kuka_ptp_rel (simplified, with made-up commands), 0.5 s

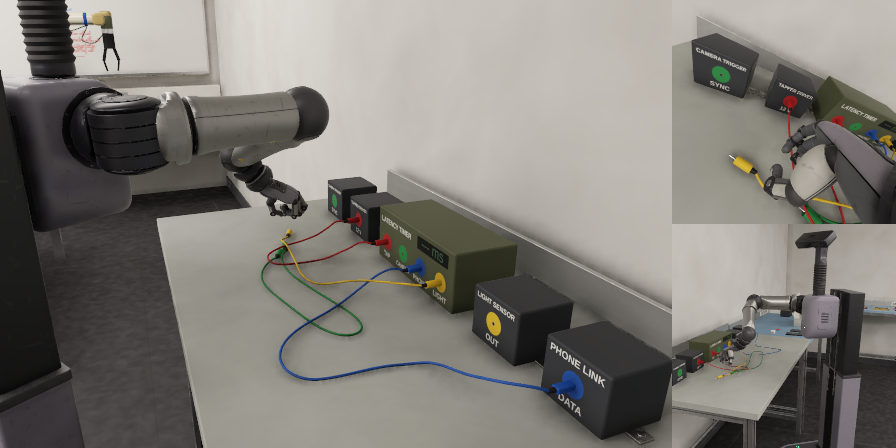R joints 93 21 65 102 50 85 -27, 526 -10 881, 27 21 -94, 58 -82 -2, 10, tips 14 24 91, 15 56 91, 5 37 62, -8 34 55. Torso joints 786. Base. Camera -336 -860 1292, 73 60 -33, 63 -78 -1

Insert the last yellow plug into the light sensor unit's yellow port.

PTP_REL {A1 -0.32, A2 -0.36, A3 -0.51, A4 -0.18, A5 -0.79, A6 -0.32, A7 0.20}
